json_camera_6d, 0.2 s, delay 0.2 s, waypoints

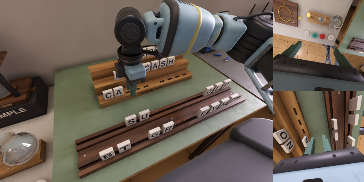R -19 -5 442, -1 69 73, 40 67 -63, 24. L -463 107 141, 0 69 72, 91 -29 28, 110. Base. Head -24 46. Camera 1293, 0 -69 -72
{"right": {"position": [-0.019, -0.005, 0.442], "rotation": [0.917, -0.282, 0.284, 0.400, 0.669, -0.627], "gripper": 0.024}, "left": {"position": [-0.463, 0.107, 0.141], "rotation": [-0.409, -0.657, 0.633, 0.913, -0.295, 0.283], "gripper": 0.110}, "base": [0.000, 0.000, 0.000], "head": [-0.420, 0.804]}

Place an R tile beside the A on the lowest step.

{"right": {"position": [0.018, 0.019, 0.420], "rotation": [0.913, -0.294, 0.283, 0.408, 0.657, -0.634], "gripper": 0.024}, "left": {"position": [-0.463, 0.106, 0.141], "rotation": [-0.409, -0.658, 0.633, 0.913, -0.294, 0.284], "gripper": 0.110}, "base": [0.000, 0.000, 0.000], "head": [-0.420, 0.804]}
